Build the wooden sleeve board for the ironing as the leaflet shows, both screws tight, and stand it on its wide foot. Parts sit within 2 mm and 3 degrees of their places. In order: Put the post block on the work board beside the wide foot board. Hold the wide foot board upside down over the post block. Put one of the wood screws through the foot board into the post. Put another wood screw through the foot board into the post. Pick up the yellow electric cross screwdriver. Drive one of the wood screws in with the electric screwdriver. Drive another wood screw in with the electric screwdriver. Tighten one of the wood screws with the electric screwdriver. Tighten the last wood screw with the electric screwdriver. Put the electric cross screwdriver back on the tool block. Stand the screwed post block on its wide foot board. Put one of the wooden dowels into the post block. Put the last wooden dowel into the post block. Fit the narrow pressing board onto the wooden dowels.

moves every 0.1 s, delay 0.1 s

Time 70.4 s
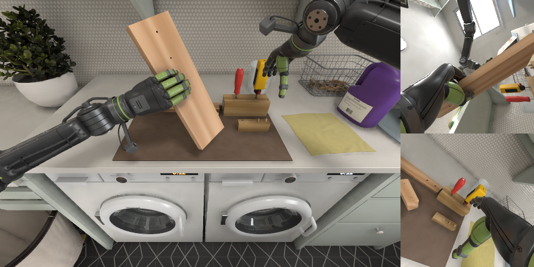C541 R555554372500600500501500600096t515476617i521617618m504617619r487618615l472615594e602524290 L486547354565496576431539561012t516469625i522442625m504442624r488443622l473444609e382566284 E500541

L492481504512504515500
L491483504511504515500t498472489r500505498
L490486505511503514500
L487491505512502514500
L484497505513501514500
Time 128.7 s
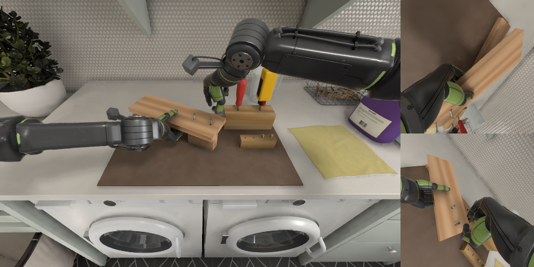C541 R508566357500600500468500595007t517531606i518563608m507543574r490540566l479539560e585523301 L475583372542498591517402489012t515468624i522439626m504442624r487445621l472444609e395546298 E500541

L500498499i498521491l500499500
hold
hold
Ri500501500 Li496520492
Rt500497505i499505506m499500505
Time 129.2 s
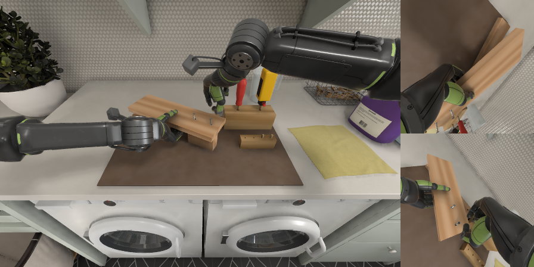C541 R508566357500600500468500595007t517531606i518563608m507543574r490540566l479539560e585523301 L475583372542498591518402489012t516468625i524440626m504442624r488445621l472443609e395546298 E500541

Rt500486514i499518515m499504522
Rt501470518i501533516m498527543 Li498521491l500501500
Rt500464512i506535509m500552545
Rt499471503i505521502m499556528
Rt497484499i505510499m502537508 Li501523490
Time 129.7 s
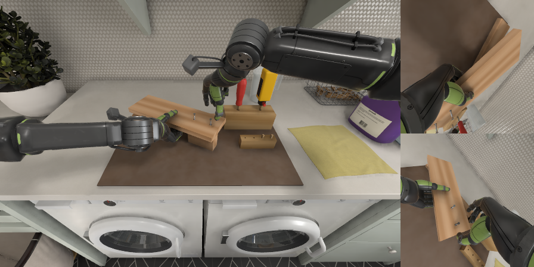C541 R508566357500600500468500595062t518504625i519595626m504566617r490540566l479539560e586523300 L475584372542498591518402489012t515468624i518439626m504442624r488445621l472444609e395546298 E500541

Rm501518499
Rm501507499
hold
hold
hold
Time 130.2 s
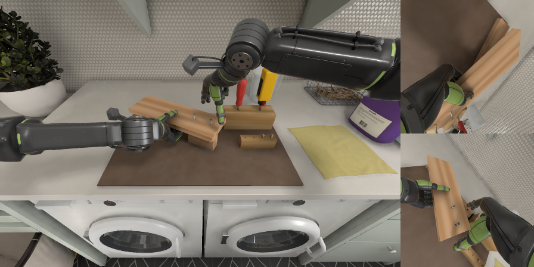C541 R508566357500600500468500595096t515488623i524605624m506606625r490540566l479539560e586523300 L475584372542498591518402489012t514468624i516440625m503442624r488445621l472444609e395546298 E500541

hold
Lt499476491l500499500
Rt500508501i500496501m500494500
R501493499t500517501i500489501m500487500
R503487499500501500500t500516501i500487500m500487500e499494498
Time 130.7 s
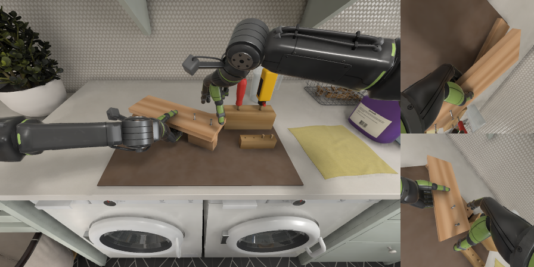C541 R508566357500600500468500595096t515490623i524604625m506605625r490540566l479539560e586523300 L475584372542498591518402489012t514468624i516440625m503442624r488445621l473444609e396546298 E500541

R510479499500503500500t500512500i500489499m501487500e502489494
R519473499500505500500t500506500i500491500m501494500
R532471500500508500500m500495500
R541472501500510500500t500504500m500499500
R545474501500511500500t500504500m500499500r500500498l500500498
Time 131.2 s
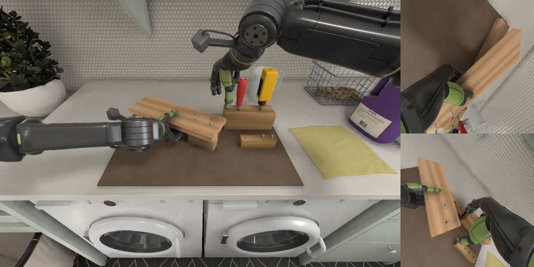C541 R516555357500600500476500597065t515508624i524587625m507589625r490540566l479539560e589518296 L475584372542498591518402489012t514468624i516440625m503442624r488445621l473443609e396546298 E500541

R546476502500511500500t500502500m500499500r500499500l500500499
R546476503500511500500t500498500m500497500l500499500e516494484
R545477504500511500500r500500501l500500501
R539482512500509499500
R532488522500507499500
